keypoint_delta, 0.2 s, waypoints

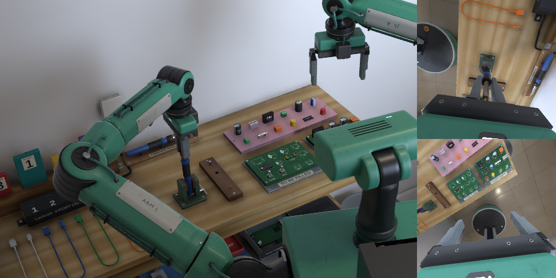R 247 948 1447, 0 100 0, 99 0 11, 110. L -151 1112 1401, 0 100 0, -45 0 89, 21. Base. Camera 1283, -5 61 79, 100 8 0

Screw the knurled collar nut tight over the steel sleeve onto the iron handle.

R500500500500500500500500500 L500501500512500499487500502 B500500500
